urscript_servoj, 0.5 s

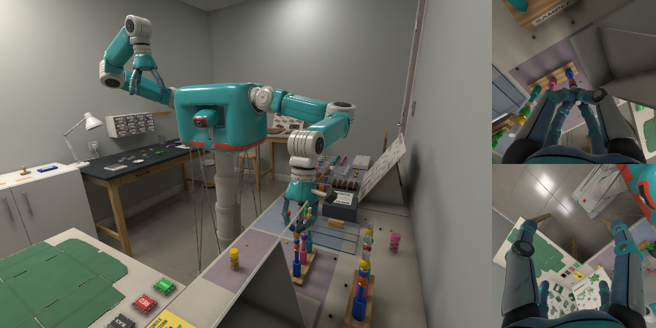R joints 105 35 -49 95 114 -115 2, 350 -59 517, 0 0 -100, 0 100 0, 126, tips 0 -73 123, 72 0 123, 0 72 123, -72 0 123. L joints 19 78 -23 89 -102 75 28, 428 561 160, 16 0 -99, 94 32 15, 3, tips 0 9 123, 5 0 121, 0 -7 121, -14 0 124. Torso joints 543. Base. Camera 935 734 496, -80 -52 -29, -53 85 -5
servoj([1.8354, 0.6106, -0.8532, 1.6561, 1.9812, -2.0066, 0.0291]) # right
rq_move(0) # right
set_thumb([0.000, -0.073, 0.123]) # right
set_index([0.072, 0.000, 0.123]) # right
set_middle([0.000, 0.072, 0.123]) # right
set_ring([-0.072, 0.000, 0.123]) # right
servoj([0.3265, 1.3625, -0.4012, 1.5619, -1.7808, 1.3173, 0.4948]) # left
rq_move(249) # left
set_thumb([0.000, 0.009, 0.123]) # left
set_index([0.005, 0.000, 0.121]) # left
set_middle([0.000, -0.007, 0.121]) # left
set_ring([-0.014, 0.000, 0.124]) # left
set_torso([0.543])
set_base([0.000, 0.000, 0.0000])

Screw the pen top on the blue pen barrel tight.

servoj([0.3288, 1.3588, -0.3987, 1.5553, -1.7770, 1.3208, 0.5380]) # left
rq_move(234) # left
set_thumb([0.000, 0.013, 0.122]) # left
set_index([0.008, 0.000, 0.121]) # left
set_middle([0.000, -0.012, 0.120]) # left
set_ring([-0.019, 0.000, 0.124]) # left
